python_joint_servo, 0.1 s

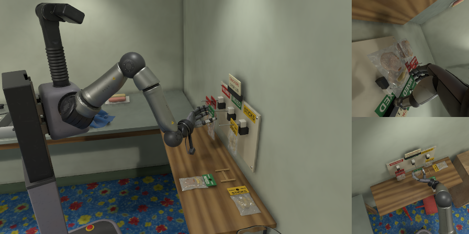R joints 139 20 -35 112 -53 94 -74, 538 -359 225, 92 -30 23, 32 95 -2, 64, tips 12 2 105, 18 78 105, 3 79 105, -10 78 102. Torso joints 722. Base. Camera -91 -1182 688, 45 79 -41, 86 -50 -2
arm.servo_j([2.424, 0.353, -0.615, 1.956, -0.929, 1.648, -1.288])
arm.gripper.move(0.064)
arm.move_thumb(0.012, 0.002, 0.105)
arm.move_index(0.018, 0.078, 0.105)
arm.move_middle(0.003, 0.079, 0.105)
arm.move_ring(-0.010, 0.078, 0.102)
torso.move(0.722)
base.move(0.000, 0.000, 0.000)

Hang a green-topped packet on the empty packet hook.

arm.servo_j([2.374, 0.369, -0.579, 1.848, -0.908, 1.600, -1.247])
arm.gripper.move(0.050)
arm.move_thumb(0.012, 0.013, 0.105)
arm.move_index(0.018, 0.072, 0.106)
arm.move_middle(0.004, 0.077, 0.105)
arm.move_ring(-0.010, 0.076, 0.102)
